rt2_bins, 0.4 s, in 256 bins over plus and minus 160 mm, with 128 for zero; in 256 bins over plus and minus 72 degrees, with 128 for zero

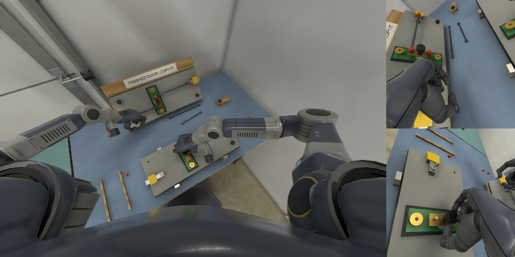R 317 35 76, 1 -1 -100, -6 100 -1, 19, tips 17 24 107, 17 70 108, 7 44 74, -10 41 64, -21 39 58. L 441 281 109, 0 0 -100, -71 71 0, 8, tips 17 -31 106, 18 -64 108, 6 -43 74, -10 -40 66, -22 -39 59. Base. Head 0 60. Camera 100 1 692, 50 0 -87, 0 -100 0

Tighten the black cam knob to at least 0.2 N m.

0 128 129 128 128 128 196 206 128 128 128 128 128 128 128 128 128 128 128 129 128 128 128 128 128 128 128 128 128 235 128 128 128 128 128 128 128 128 128 128 128 128 128 128 128 128 128 128 128 128
